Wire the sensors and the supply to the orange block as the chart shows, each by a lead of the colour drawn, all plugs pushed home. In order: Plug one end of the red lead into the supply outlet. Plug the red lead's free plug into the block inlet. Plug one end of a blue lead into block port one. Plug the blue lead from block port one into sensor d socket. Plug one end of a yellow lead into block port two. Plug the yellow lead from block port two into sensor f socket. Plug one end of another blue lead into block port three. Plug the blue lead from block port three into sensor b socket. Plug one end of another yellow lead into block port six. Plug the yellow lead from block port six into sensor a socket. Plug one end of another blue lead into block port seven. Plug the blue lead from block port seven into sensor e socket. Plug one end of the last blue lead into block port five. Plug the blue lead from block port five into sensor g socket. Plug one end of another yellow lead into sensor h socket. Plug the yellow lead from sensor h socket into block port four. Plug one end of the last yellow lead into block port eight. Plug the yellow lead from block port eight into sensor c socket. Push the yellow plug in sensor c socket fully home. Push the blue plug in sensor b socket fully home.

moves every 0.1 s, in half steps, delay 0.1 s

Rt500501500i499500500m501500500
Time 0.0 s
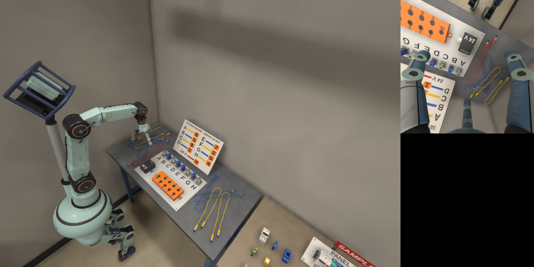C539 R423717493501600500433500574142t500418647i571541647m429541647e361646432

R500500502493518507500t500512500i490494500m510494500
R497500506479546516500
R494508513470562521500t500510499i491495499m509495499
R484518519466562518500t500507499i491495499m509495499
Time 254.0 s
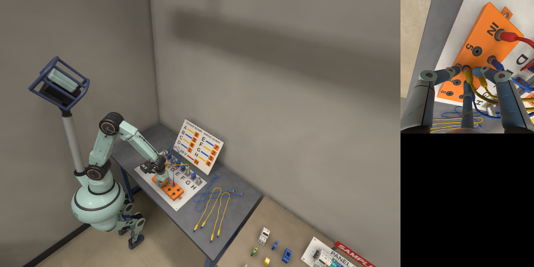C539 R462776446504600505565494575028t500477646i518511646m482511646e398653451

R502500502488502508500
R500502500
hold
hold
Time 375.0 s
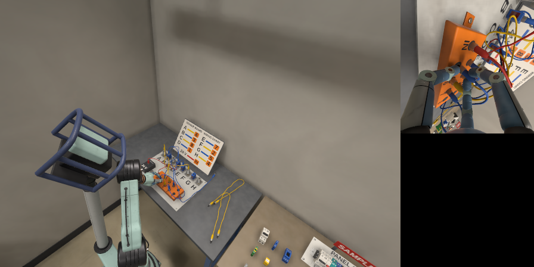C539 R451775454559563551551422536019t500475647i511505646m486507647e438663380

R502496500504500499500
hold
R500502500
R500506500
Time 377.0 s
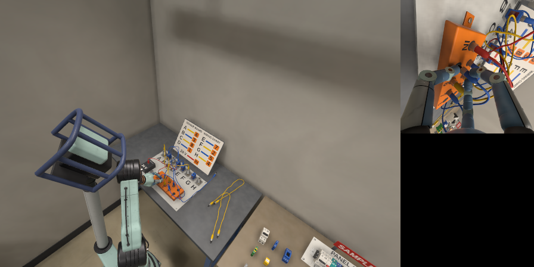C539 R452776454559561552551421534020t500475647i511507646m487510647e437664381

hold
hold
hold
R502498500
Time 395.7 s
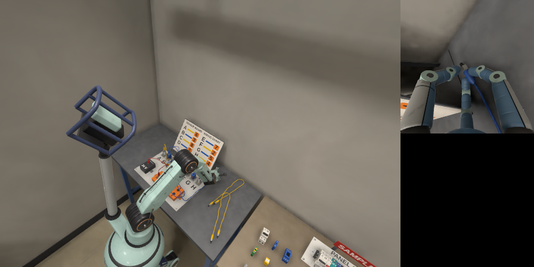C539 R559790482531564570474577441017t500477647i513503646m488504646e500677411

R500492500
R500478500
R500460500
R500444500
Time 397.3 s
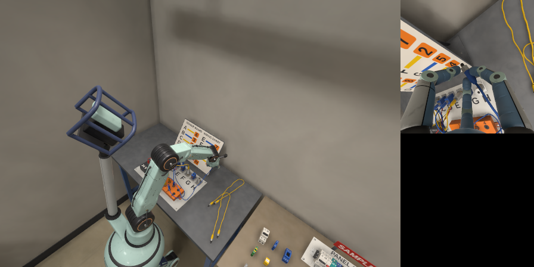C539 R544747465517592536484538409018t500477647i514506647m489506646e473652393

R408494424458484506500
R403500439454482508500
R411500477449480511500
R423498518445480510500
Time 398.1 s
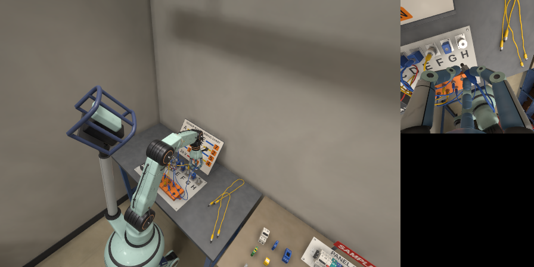C539 R515746464507596472509471405018t500477647i514506647m489506646e471659409

R487528557458482508500
R490540543456482508500
R493554527454482508500
R495566513456484508500
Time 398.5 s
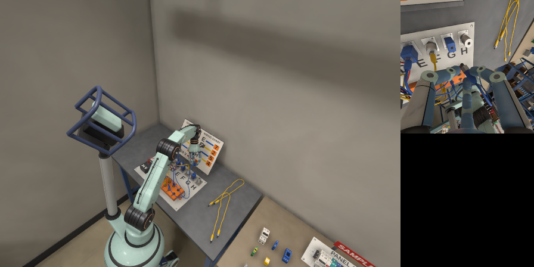C539 R514751473507584447520447418018t500477647i514506647m489506646e475673427

R497566506471488505500
R498560502
R498544498498498502500
R498530498
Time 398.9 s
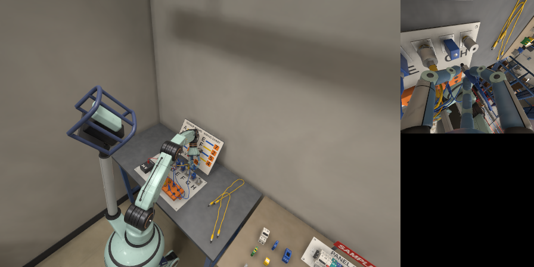C539 R513765473509574433527434430018t500477647i514506647m489506646e477689439

R500516500
hold
hold
hold
hold
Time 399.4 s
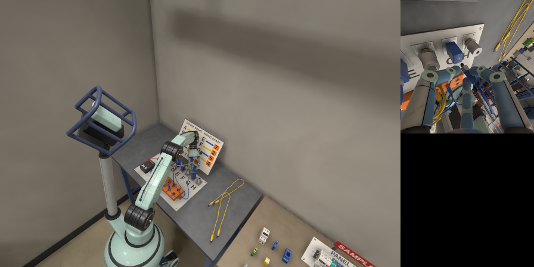C539 R513767473509574433528434430018t500477647i514506647m489506646e477689440

R499508506501500494500
R499514508504500491500
R499514506503500492500
R500510500
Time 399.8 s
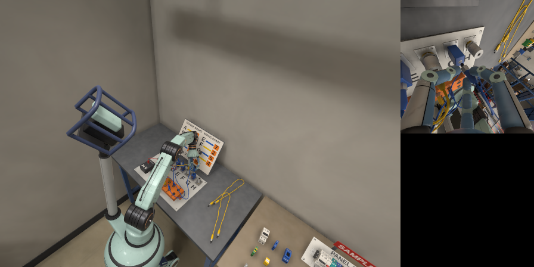C539 R513769475513575435524434429018t500477647i514506647m489506646e476690440

R499508496
R499508496
R499506496
R499506496
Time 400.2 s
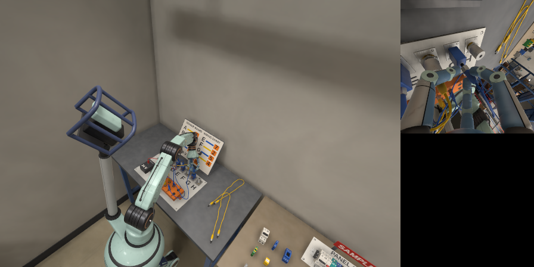C539 R513771474513575435524434429018t500477647i514506647m489506646e476689440

R498504498
R500504500
hold
hold
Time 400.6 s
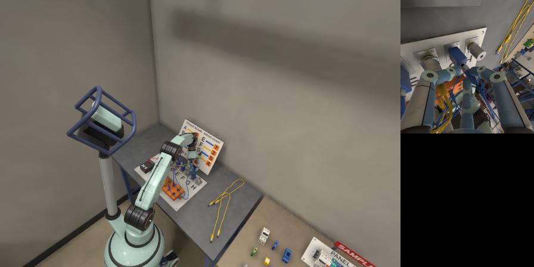C539 R513771473513575435524434429018t500477647i514506647m489506646e476689440

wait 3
R500504500
R500508502
R500510502
R500510500
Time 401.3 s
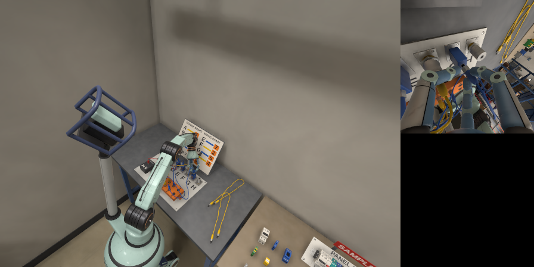C539 R513772474513575435524434429019t500477647i514507647m489507646e476690441

hold
R500506500
hold
hold
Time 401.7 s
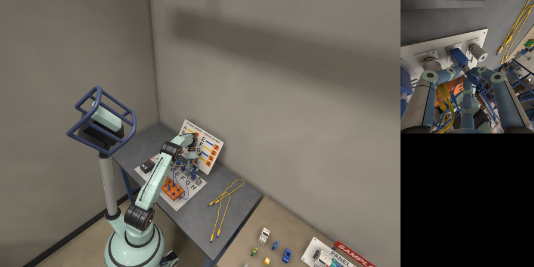C539 R513773474513575435524434429019t500477647i513508647m488507646e476690441

hold
hold
R500500498i496499499m504499499
R500496498506500501500i499500500m501500500
R500494498524500504500t500498500i502501500m498501500
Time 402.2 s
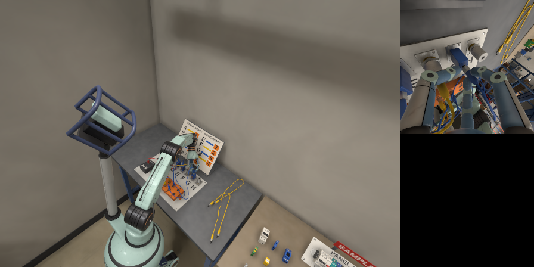C539 R513772474513576436524435428020t500477647i514508648m488507647e476689440

R501494496541500508500t500495500i503502500m497502500
R504492491555500510500t500498500i503502499m497502499
R504492489561500513500t500501500
R505492487563500514500i505503500m495503500
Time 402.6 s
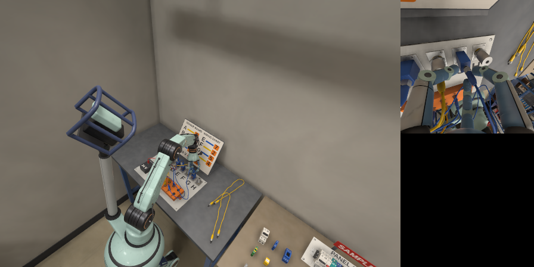C539 R513772473506595468528468410026t500474647i517510647m485509646e476671424

R507494485557502511500i504502500
R506496487541502508500t500501500
R503498492524500504500i501500499
R500500498510500502500m499500500
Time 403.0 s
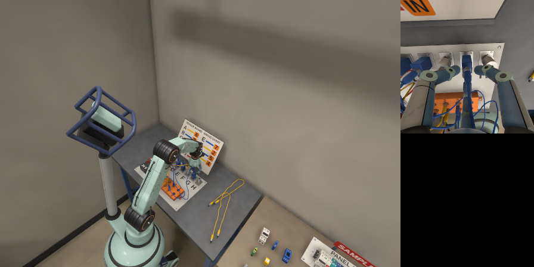C539 R514771471500600499529499404031t500476647i521512647m481512646e475661411

R500500500i500499500
hold
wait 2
Rt500506500i495498500m504498501
R498502500
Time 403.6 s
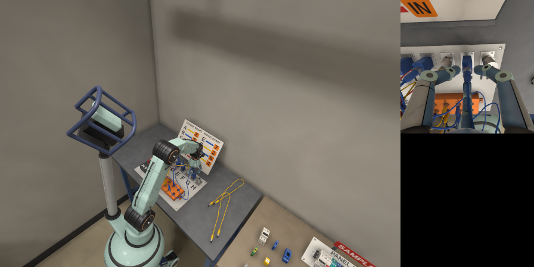C539 R514771471500600500529500404029t500477647i520511647m481511647e475661410

Rt500506500i495497500m504497500
Rt500506500i495497500m506497500
R500502500t500506500i495497500m506497500
Rt500506500i495497500m505497500
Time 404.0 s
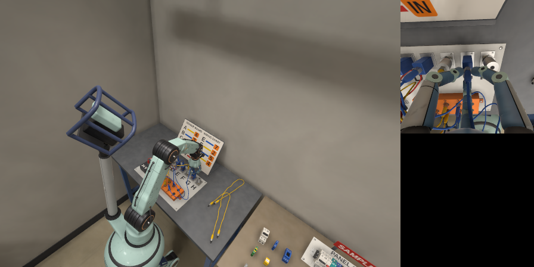C539 R514771471500600500529500404014t500486647i514508647m487508647e475661410

R500502500t500506499i495497499m506496499
R500504500t500502499i497499499m503498499
R502506502495500505500t500515492i482489489m519489488
R504510503490500508500t500527483i468482474m533481473
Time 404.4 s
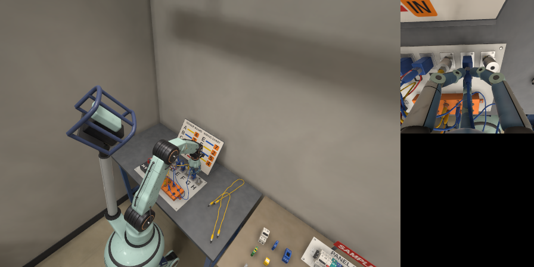C539 R514772471499600498529499404009t500489647i511507647m489507647e475661411

R503514505493500505500t500534475i461477461m540477460
R502518502
R500520500i462477462
R498520498m538477462
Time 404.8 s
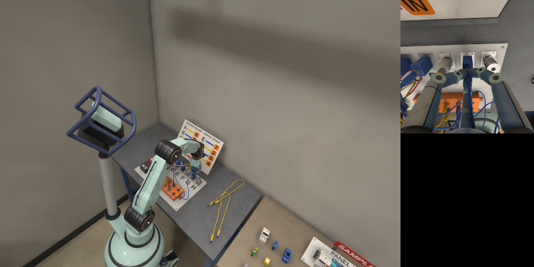C539 R514773472497600496529497404006t500491646i511507646m490506646e477663413

R500518500
R500518500
hold
hold
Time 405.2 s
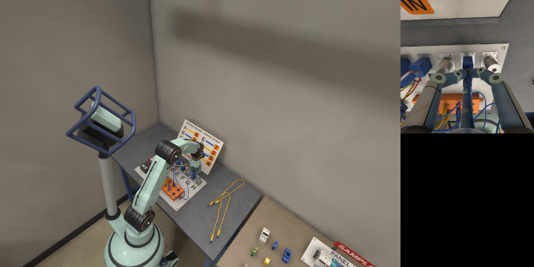C539 R514774472497600496529497404006t500491646i510507646m490506646e477664414

R502516498
R502514498
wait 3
R500508500t500528480i465479468m536479467
R500504500t500513491i480488485m521488484
R502500500t500495499i500499498m500500497
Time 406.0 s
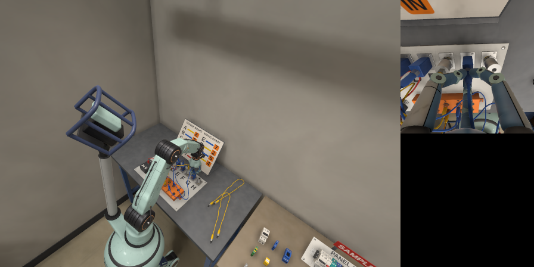C539 R514774472497600496529497404007t500490646i511507646m490506646e477663413

R502498500t500488501i508504501m492504500
R500496500t500488501i509505501m491505500
R500490500i509505501m492505501
R500476500t500498500i503502500m497502500
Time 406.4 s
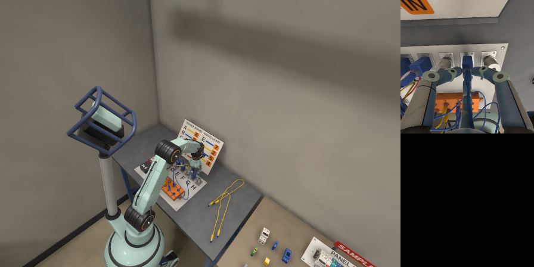C539 R514773472496600495529497404027t500478646i519511647m481511646e477663413

R500456500m500500501
R500428500
R502406498498498500500i499499500
R507396495498490502500
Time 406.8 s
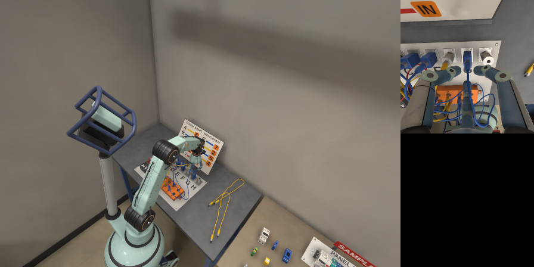C539 R514761472497600495529497404028t500478646i519511646m481511647e474660410

R514398490495478505500
R527430476492458513500
R541466465488440518500
R555494455490434521500
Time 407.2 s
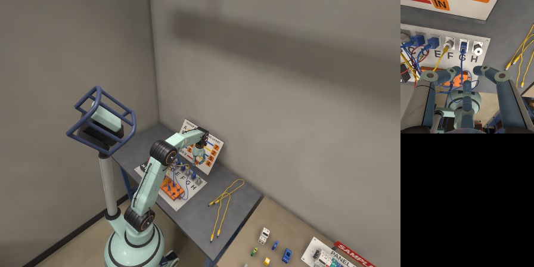C539 R518742467493599490551495414027t500478646i519511646m481511647e473657405

R563504447492436521500
R568506439494440523500
R571506438497442526500
R573508438499442526500
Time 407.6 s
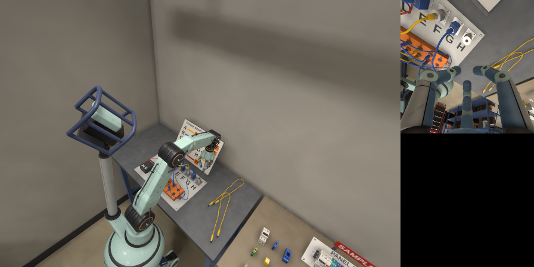C539 R532742455483596479585503447027t500478646i519511646m481511647e482662408

R573510438501444529500
R571512436504444531500
R568518439508444532500
R564534443510446532500
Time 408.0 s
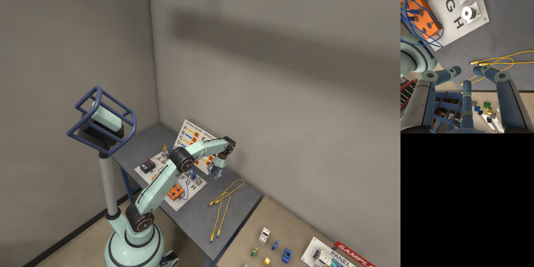C539 R549745440471591471596528493027t500478646i519511646m481511647e498673408

R561552446512446535500
R551570457514450535500
R539584467516454534500
R527592475517458530500
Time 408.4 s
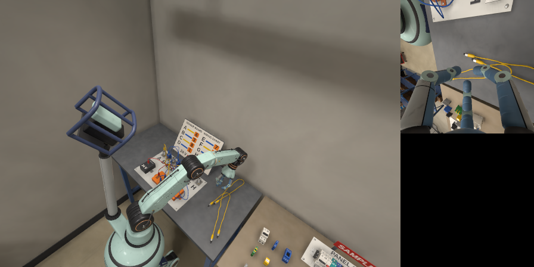C539 R560759430459585467580551531027t500478646i519511646m481511647e512689408

R520592481517464528500
R508574487509478516500
R501556492503492505500
R498538498
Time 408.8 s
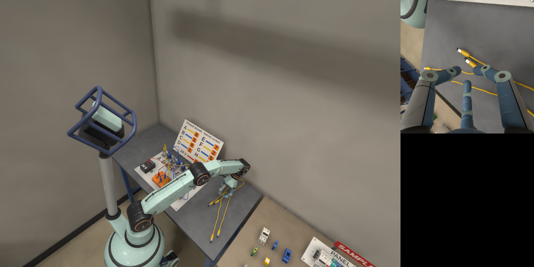C539 R563776426453582466566558549027t500478646i519511646m481511647e518700409

R498526498
R498514500
hold
hold
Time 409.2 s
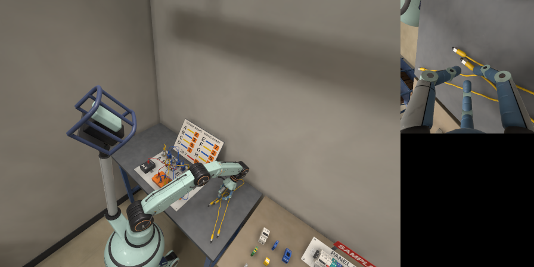C539 R563780426454582466566557549027t500478646i519511646m481511647e518701409

hold
hold
R484520489
R469538478500498500500
R477536483
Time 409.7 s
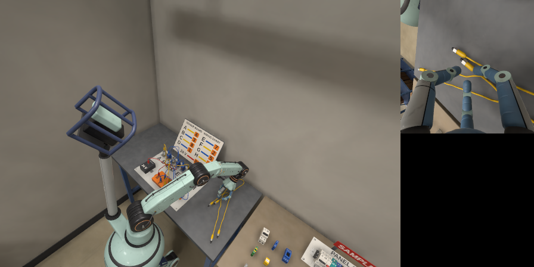C539 R560783425454582466566558549027t500478646i519511646m481511647e517698409

R491528492
R496524497
R496522497
R496516497
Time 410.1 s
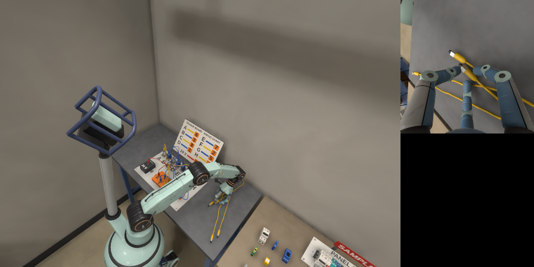C539 R558789423454582466566557549026t500478646i518509646m481511647e518698409

R496514497
Ri502505502
R498512498i502507503m499504501
hold
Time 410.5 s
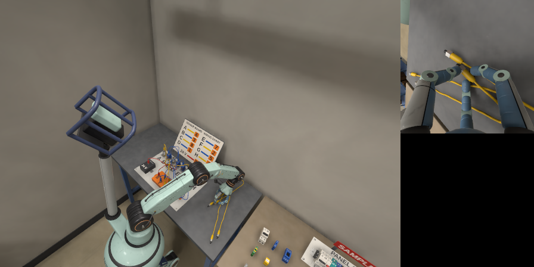C539 R558790423454582466566557549023t500478646i517506644m482507646e518699409

Ri503509504m499506501
Ri503510504m498506501
Rt500495500i495503503m501502501
Ri485495496m508498501
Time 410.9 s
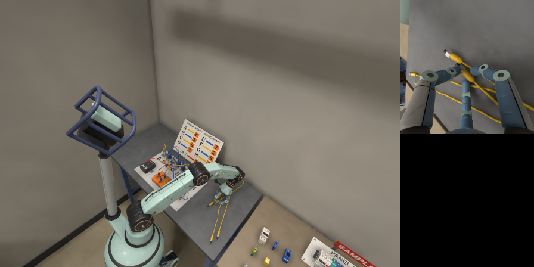C539 R558790423454582466566557549023t500478646i517506644m482508645e518699409

R498510498i485495495m515494495
Ri485495493
Ri481497491
Ri481500491m511499496
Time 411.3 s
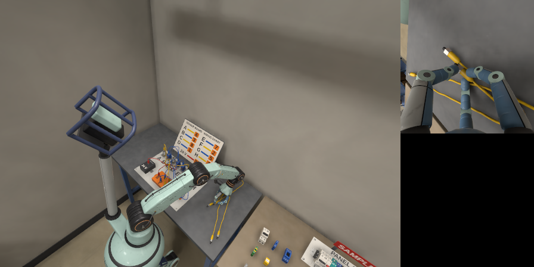C539 R558791423454582466566557549018t500473646i509499643m486503645e518699409

Ri482501492
Ri484502493m513500496
hold
hold
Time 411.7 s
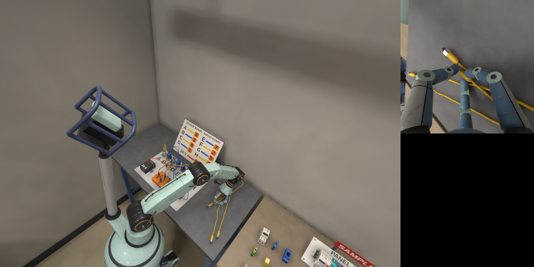C539 R557791423454582466566557549017t500473646i508499643m485502645e518699409

hold
R500492498
R500478498
R502458502
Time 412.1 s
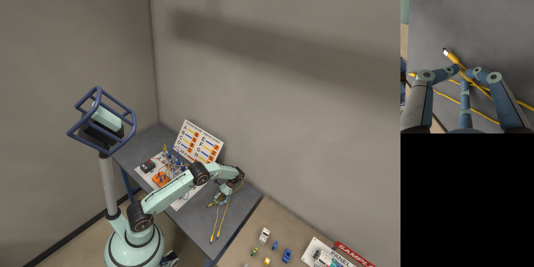C539 R558789422454582466566557549017t500473646i507500644m484504647e517698409

R502440509502498500500
R507418520515490497500
R509402530530482493500
R507398540540474491500
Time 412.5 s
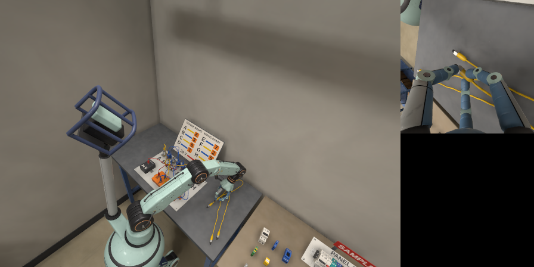C539 R559774426457585470564552557018t500473646i507501644m484504647e512688406

R503406547547470490500
R494426556553468489500
R482450562555468488500
R472472562555466488500
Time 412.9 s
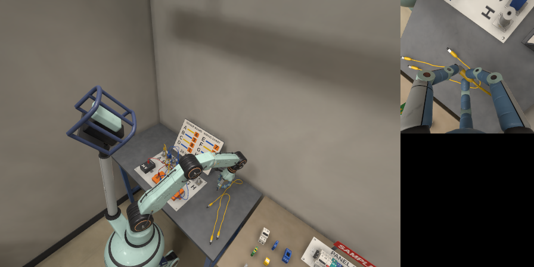C539 R558756438469595495550521584018t500473646i507501644m484504647e502673402

R462486560557466488500
R455496555557468488500
R450500552557468488500
R447504545555466488500
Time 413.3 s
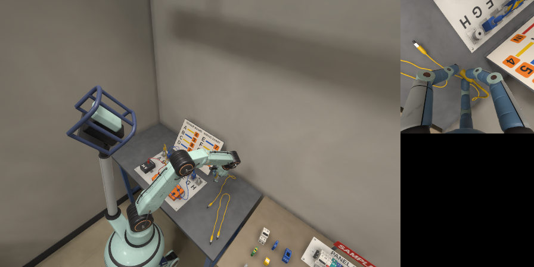C539 R550753451474593528526479594018t500473646i507501644m484504647e492663397

R442508538555466488500
R442512528555468488500
R441518520555468490500
R443526510553468489500
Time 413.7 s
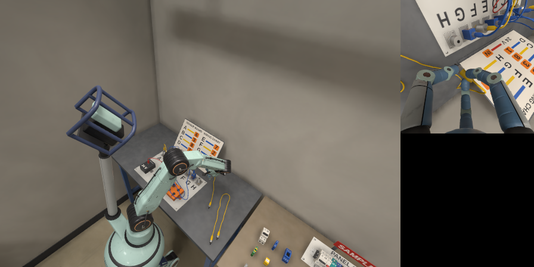C539 R537755460471577556499441581018t500473646i507501644m484504647e488660394

R447530500549470489500
R456534496542474492500
R469536494534480494500
R482534497519488497500
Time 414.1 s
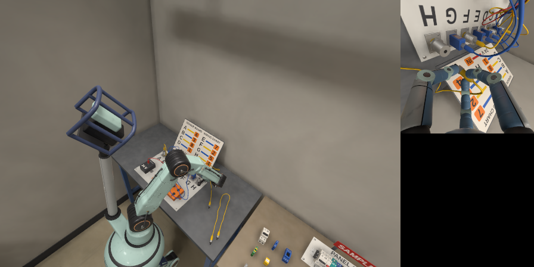C539 R526761461462557573480418554018t500473646i507501644m484504647e494663394

R492526499506496499500
R496516499
hold
hold
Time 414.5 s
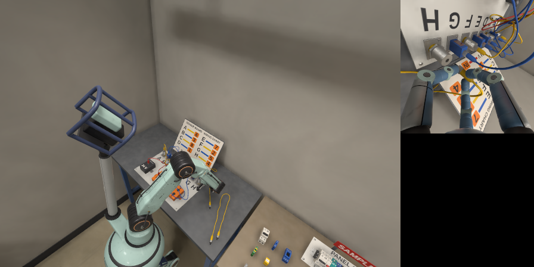C539 R524766460461554575477416549018t500473646i507501644m484504647e496665395

hold
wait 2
R501504494
R502508490500500498500
R502510488501500496500
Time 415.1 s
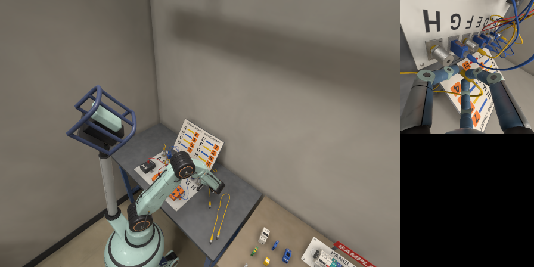C539 R525766460461554574477416549018t500473646i507501644m484504647e497665395

R502512490
R501510494
R500510498
R502508502
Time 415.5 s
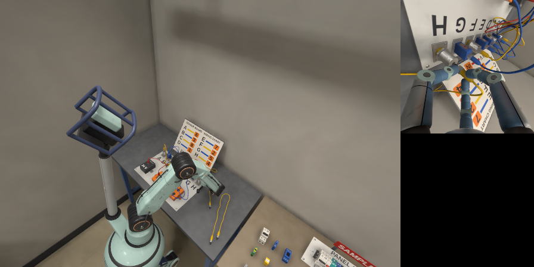C539 R525769458461554575476416549018t500473646i507501644m484504647e498666394

R501506506
R501506508
R501506506
R500506502
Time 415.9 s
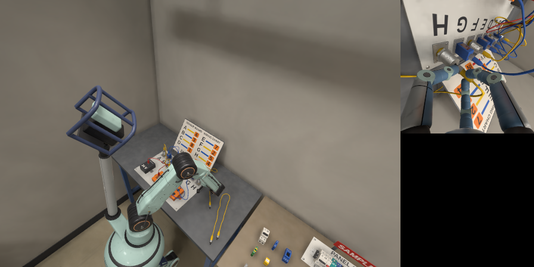C539 R525770459461554575476416549018t500473646i507501644m484504647e499667395

R500504498
R500504498
hold
hold
